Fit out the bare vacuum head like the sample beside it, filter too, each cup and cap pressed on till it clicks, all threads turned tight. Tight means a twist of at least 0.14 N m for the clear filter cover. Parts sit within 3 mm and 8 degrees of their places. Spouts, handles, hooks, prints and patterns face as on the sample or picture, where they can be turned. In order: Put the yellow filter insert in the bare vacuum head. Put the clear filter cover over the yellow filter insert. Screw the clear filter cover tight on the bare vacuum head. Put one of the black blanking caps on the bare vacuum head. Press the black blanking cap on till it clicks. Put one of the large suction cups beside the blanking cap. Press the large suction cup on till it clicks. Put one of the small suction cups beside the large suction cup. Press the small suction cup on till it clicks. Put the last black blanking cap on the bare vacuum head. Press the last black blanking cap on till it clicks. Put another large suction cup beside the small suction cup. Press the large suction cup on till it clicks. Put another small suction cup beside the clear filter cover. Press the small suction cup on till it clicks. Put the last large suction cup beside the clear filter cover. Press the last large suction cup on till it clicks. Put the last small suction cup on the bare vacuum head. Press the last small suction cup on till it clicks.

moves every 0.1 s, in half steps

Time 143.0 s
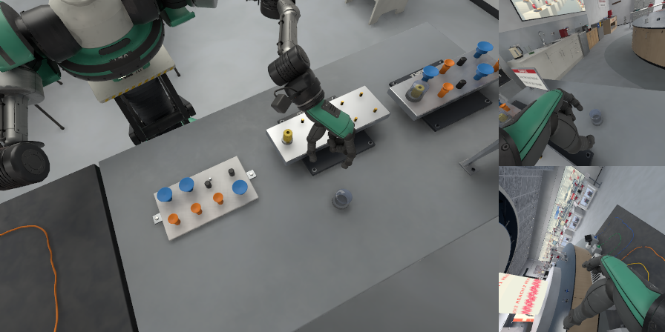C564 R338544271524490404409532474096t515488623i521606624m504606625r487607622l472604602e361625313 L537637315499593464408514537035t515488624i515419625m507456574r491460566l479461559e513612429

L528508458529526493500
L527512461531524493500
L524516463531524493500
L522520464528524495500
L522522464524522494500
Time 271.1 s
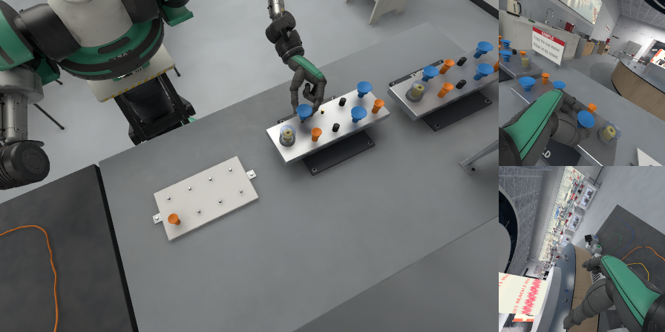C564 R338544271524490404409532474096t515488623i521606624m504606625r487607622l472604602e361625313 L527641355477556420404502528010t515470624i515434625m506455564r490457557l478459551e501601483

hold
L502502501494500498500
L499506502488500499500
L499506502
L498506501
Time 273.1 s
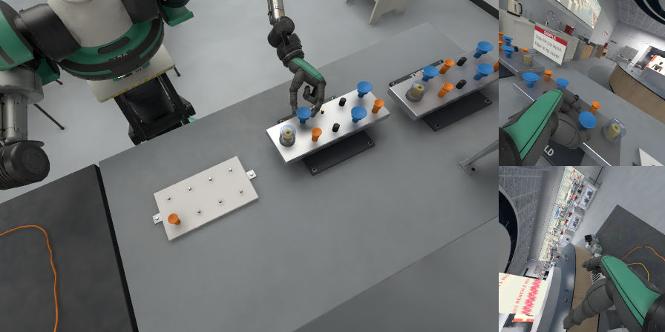C564 R338544271524490404409532474096t515488623i521606624m504606625r487607622l472604602e361625313 L527644358478551417404503528019t516476624i515428626m506455565r490459559l478459552e499602485

L507484522i500498500m500502508l500501504
L504478516t499495500i500504500m500501508r500501507l501502507
L501476504i500505500
L498480493i500505500
L496486484t500495500i500505500r500500501
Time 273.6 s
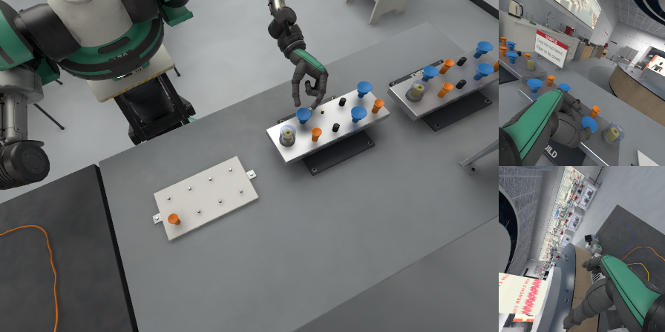C564 R338544271524490404409532474096t515488623i521606624m504606625r487607622l472604602e361625313 L528640360478551417404504528013t515473624i515431625m507457574r490460566l479461560e497599487

L493492480t500496500i500505500
L494498482t500496500i500505500
L497502487t500496500i500506500
L498502491t500496500i500506500
L499502496t500495500i501506500
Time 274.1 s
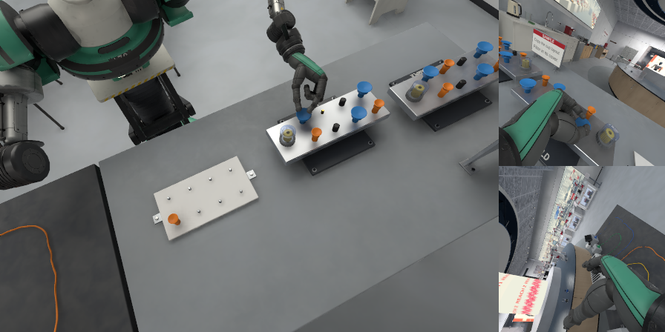C564 R338544271524490404409532474096t515488623i521606624m504606625r487607622l472604602e361625313 L527640356477551417404504528004t515467625i515439626m507456574r490460566l479461560e500600485

L499504498t500495500i501506500
L500506500t500495500i501506500
L500510500t500495500i501506500
L500514500t500495500
L500522500t500497499i500504499
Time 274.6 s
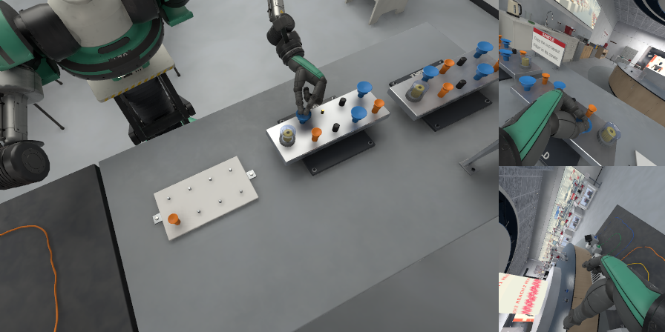C564 R338544271524490404409532474096t515488623i521606624m504606625r487607622l472604602e361625313 L527642356478551417404504528000t516459625i517447626m507456575r490460566l479461560e500601484

L500530500t500492497i501510497m500500498r500500498l500500498
L500538500500500500500t499488495i502515494m500500497r500500497
L500548500t499486495i503517494m500500497r500500497l501500497
L501552498m500500497r500500497
L501556498m500500497r500500497l501499497
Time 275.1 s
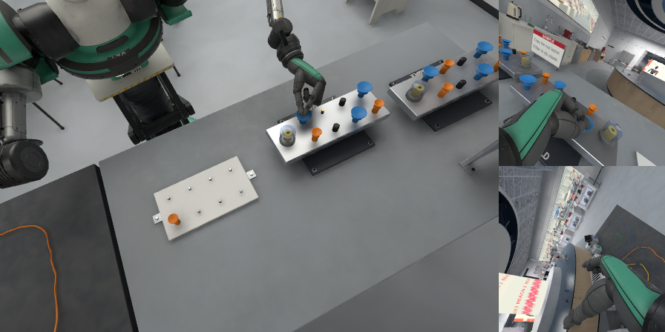C564 R336544272524489404409532474096t515488623i521606624m504606625r487607622l472604602e361625314 L527643356479549415404507528000t520457624i518449626m507456571r490460562l479461557e500602484

Lm500500497r500500497
L501554496m500500497r500500497l500500498
Lm500500497r500500497l500500498
Lm500500497l500500498
Lm500500497r500499498l500499498
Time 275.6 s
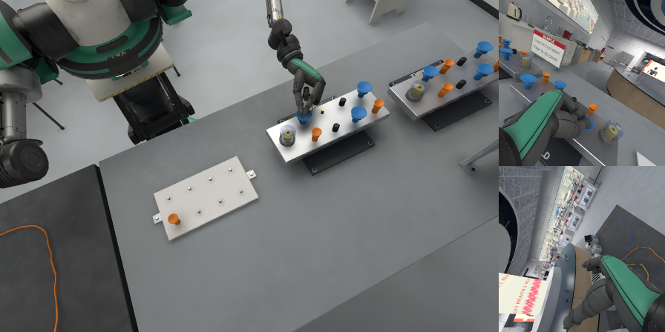C564 R336544272524489404409532474096t515488623i521606624m504606625r487607622l472604602e361625313 L527643356479548415404508528000t521457624i518449626m507456566r490460559l479460553e500602484

L501546496m500500497l500499498
L501534496m500499498
L501516494m500499498r499499499l500499499
L501494496
L493472494t496490496i501512495m500500501
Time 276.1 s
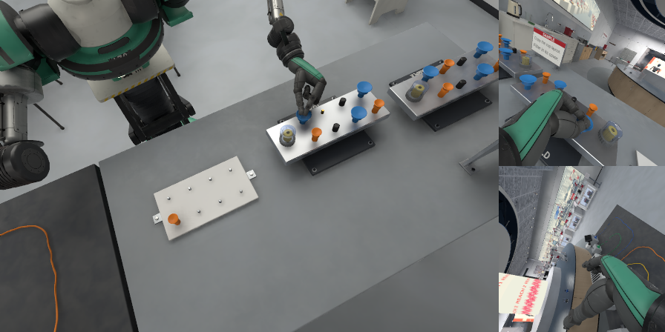C564 R337544272524490404409532474096t515488623i521606624m504606625r487607622l472604602e361625313 L527643356478550416404505528000t519458624i517449626m507455563r490459557l478458551e500602484

L478452490504500501500t497501499i500500499m500501505r500500502l500500502
L453452475504502499500t498514500i499486500m500502508r500501506l501503505
L425474456506502500500t498518500i498481500m500500506l501502504
L407492437506502500500i498484500m500500506l500501503
L403498429506502500500m500500505r500500502l500500502
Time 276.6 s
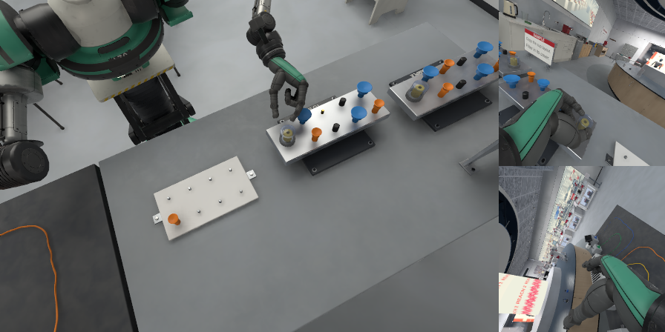C564 R337544272524490404409532474096t515488623i521606624m504606625r487607622l472604602e361625313 L514635348477554419404503529014t515474624i515432626m507456571r490460562l479460556e504603478

L403498429506502500500m500500503r500500502
L402498431506502500500r500500502l500500502
L402498431506502500500r500500502
L403498429506502500500r500500502l500500502
L403500429506502500500l501500501
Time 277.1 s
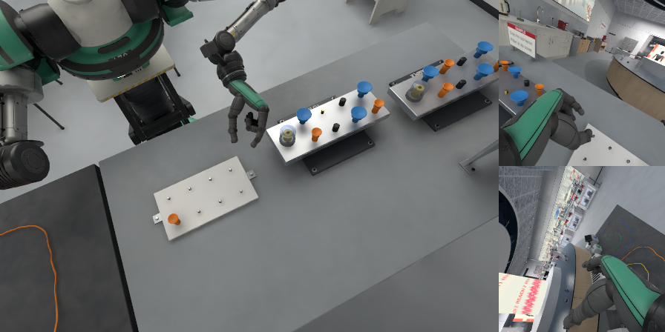C564 R338544272524490404409532474096t515488623i521606624m504606625r487607622l472604602e361625313 L487635329476559423405502531018t515477624i515430625m507456574r490460566l478461559e513615452

L402500431506502500500e502534364
L402504431506502500500e491526366
L404510432507502498500e479522366
L404518432506502500500e464522375
L407530435506502500500e455522385
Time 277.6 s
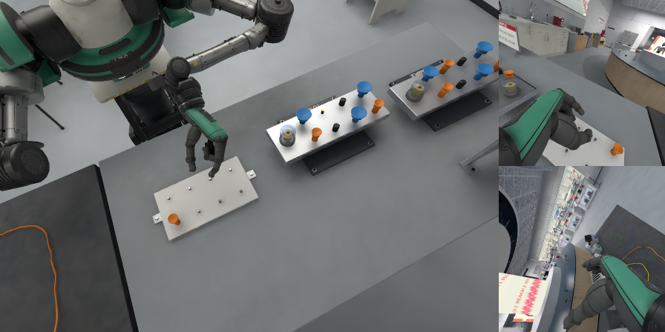C564 R338544271524490404409532474096t515488623i521606624m504606625r487607622l472604602e361625313 L463638312475563427406501533018t515477624i515430625m507456574r490460566l479461559e509622419

L414540441506502500500e453522403
L428548450506502500500e454524422
L444546461504502499500e461522444
L459544473e470520463
L475536483
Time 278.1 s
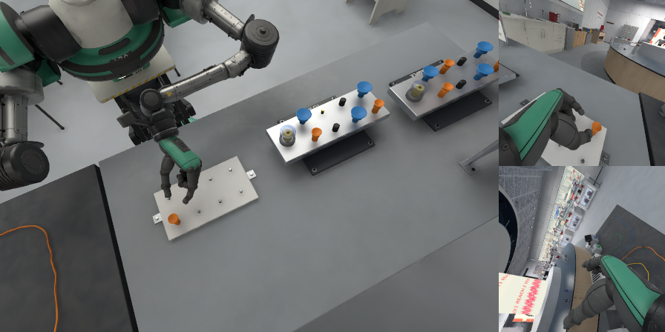C564 R338544271524490404409532474096t515488623i521606624m504606625r487607622l472604602e361625313 L448649301475567430406500534018t515477624i515430625m507456574r490460566l479461559e499627401

L489526493502500501500
L496516499
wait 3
L500500500
hold
hold
L498506493
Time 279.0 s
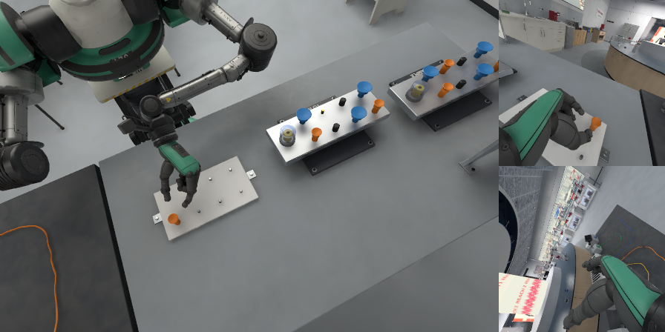C564 R338544271524490404409532474096t515488623i521606624m504606625r487607622l472604602e361625313 L447652301474567430406500534018t515477624i515430625m507456574r490460566l479461559e497629400

L494512484
L491522473
L490526466
L490526468
L490522475t500498500i500503500
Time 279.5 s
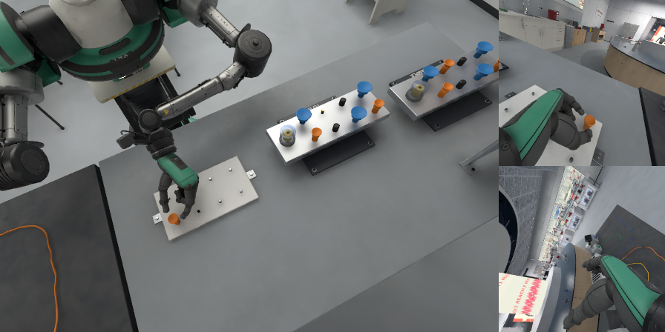C564 R338544271524490404409532474096t515488623i521606624m504606625r487607622l472604602e361625313 L445657294474567430406500534018t515477624i515430625m507456574r490460566l479461559e493631396

L494514482t500495500i500505500
L497508489i500505500
L499504496t499496500i500505500
Lt499496500i500505500
Li501505500
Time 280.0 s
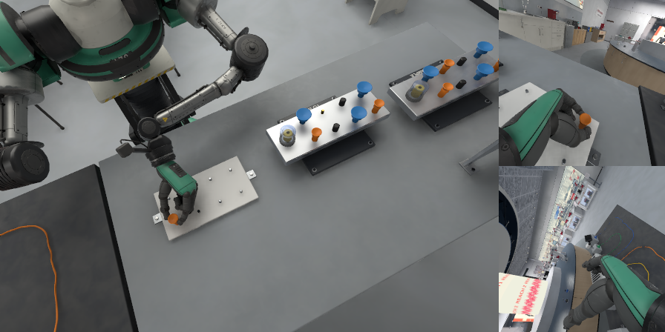C564 R338544271524490404409532474096t515488623i521606624m504606625r487607622l472604602e361625313 L444660291474567430406500534010t515471624i515436626m507456574r490460566l479461559e491632394

Lt500496500i501506500
Lt500496500i500501500
Lt501500500i500502499
L498494499t501495499i501507498r500500499e502490499
L500488500t501491497i502513496m500500497r500500497l500500498
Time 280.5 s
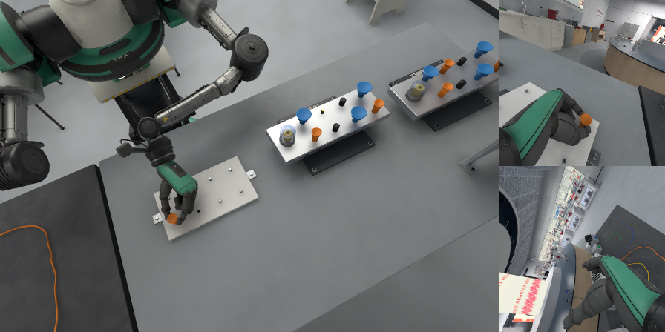C564 R338544271524490404409532474096t515488623i521606624m504606625r487607622l472604602e361625313 L444659292474567430406500534006t515469624i516439626m507456574r490460566l479461559e491632394

L500480500t501486496i502516495
L499476502m500500497r500500497l501500497
L498474501t502486496m500500497r500500497
L499478502m500500497l501499498
L500486500m500500497r500500497l500500498
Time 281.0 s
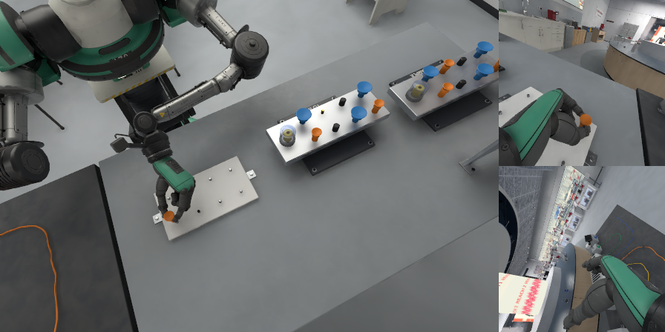C564 R338544271524490404409532474096t515488623i521606624m504606625r487607622l472604602e361625313 L444655292474567430406500534004t515468624i516441625m507456570r490460562l479460556e492630394

Lm500500497l500500498
Lm500500497r500499497l500500498
hold
Lt501486495m500500497r500499498l500499498
L501496502
L507486506
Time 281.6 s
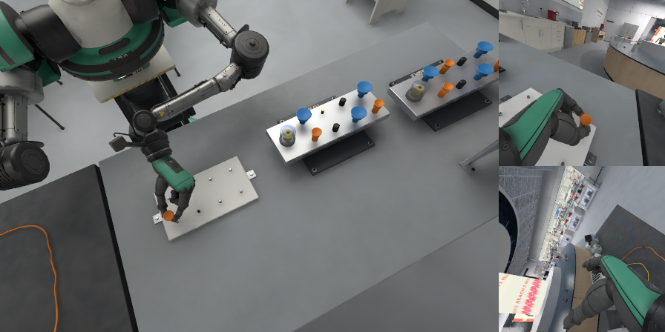C564 R338544271524490404409532474096t515488623i521606624m504606625r487607622l472604602e361625313 L444653292474567430406500534004t515468624i516441626m507456565r490459558l479459552e492629394

L517466513498498499500m500499498r500499499l500499499
L527446522498496499500e523474514
L541430531500494500500e531466523
L555420541500492500500r499499499e539464533
L569426553500492500500e545470549
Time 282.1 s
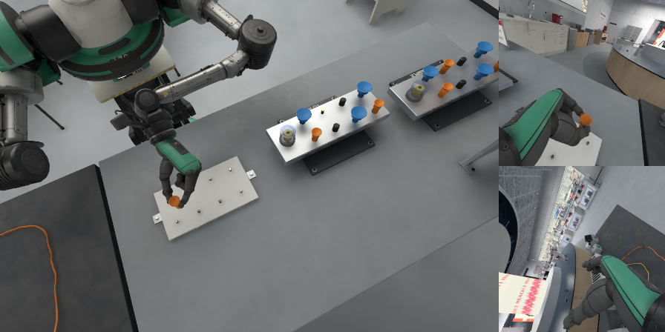C564 R338544271524490404409532474096t515488623i521606624m504606625r487607622l472604602e361625313 L452640298477567429405500531005t515468624i516441626m507455562r490458556l478458551e498623398

L580438560498490499500e548474564
L588458566498490499500e547480580
L594474570498492499500e546486594
L595490570500492500500e541492604
L597496571500492500500e534490608
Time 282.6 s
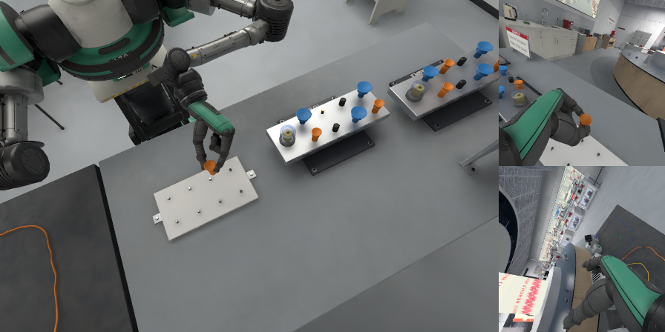C564 R338544271524490404409532474096t515488623i521606624m504606625r487607622l472604602e361625313 L474630314483566427403501523005t515468624i516441626m507455562r490458556l478458551e510619419

L595500570500492500500e526486614
L595502572500492500500e518482616
L595498570500492500500e507476616
L595500570500492500500e499474615
L595500570498492499500e489468613
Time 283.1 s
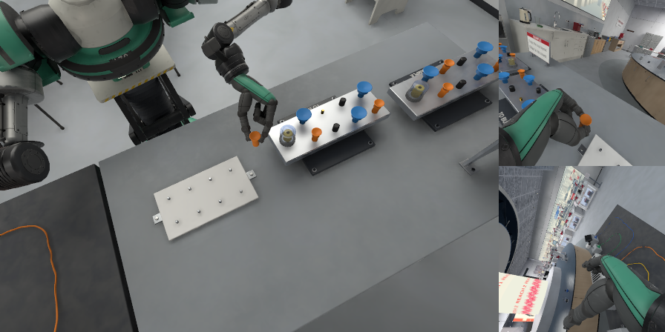C564 R338544271524490404409532474096t515488623i521606624m504606625r487607622l472604602e361625313 L496630330487565425401500517005t515468624i516441626m507455562r490458556l478458551e513614448

L595502572500492500500
L597500571500492500500
L597498571500492500500
L595500570498492499500
L595500570498492499500
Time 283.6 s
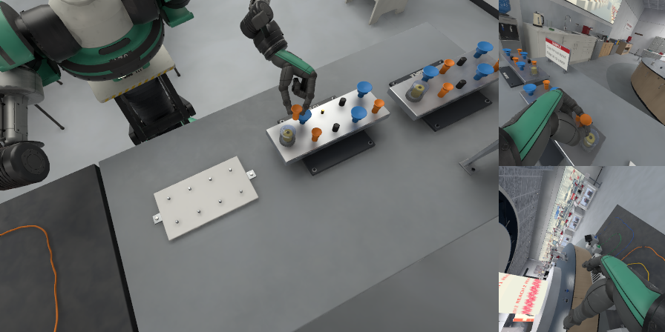C564 R338544271524490404409532474096t515488623i521606624m504606625r487607622l472604602e361625313 L523630349493565424400501510005t515468624i516441626m507455562r490458556l478458551e507605473

L588510566500492500500
L576522557500492500500
L555538541
L535546524
L516544510
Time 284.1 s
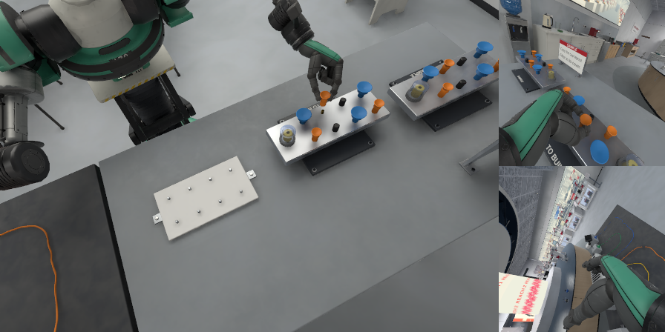C564 R338544271524490404409532474096t515488623i521606624m504606625r487607622l472604602e361625313 L540637361497564423400501505005t515468624i516441626m507455562r490457556l478458551e501600483

L507530504
L501516502
L500506500
hold
L500500500
